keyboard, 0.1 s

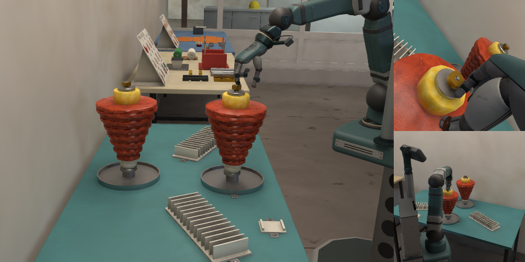R 169 328 1490, 0 100 0, -95 -1 -30, 22, tips 15 20 124, 14 71 125, 6 43 74. Base. Camera 665, 1 31 95, 100 -2 0

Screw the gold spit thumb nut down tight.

> a6 w3 x2
